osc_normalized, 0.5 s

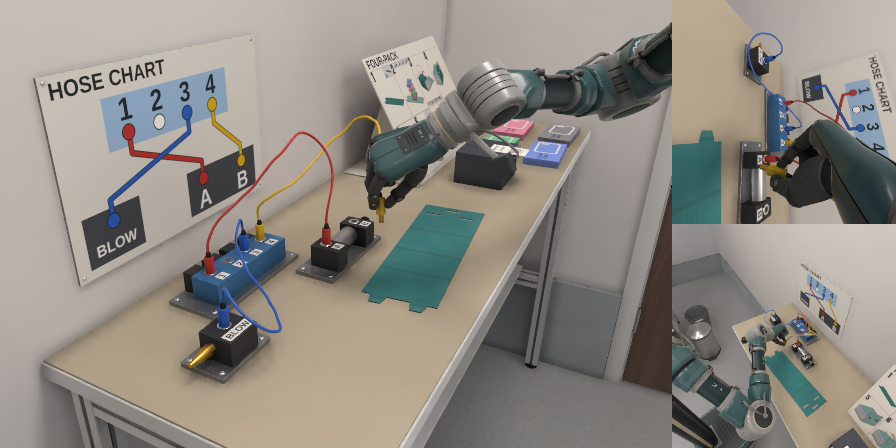R 496 -179 136, 36 -36 -86, 78 63 6, 2, tips 16 35 124, 16 58 126, 7 45 62, -10 43 56, -22 42 51. Base. Camera 329 630 488, 26 -87 -43, -96 -28 0

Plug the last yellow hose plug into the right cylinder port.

[0.236, -0.424, -0.070, -0.361, -0.356, 0.074, 0.99, -0.003, -0.006, 0.000, 0.000, 0.000, 0.000, 0.000, 0.000, 0.007, 0.000, 0.000, 0.000, 0.000, 0.000, 0.000, 0.000, 0.000, 0.000]
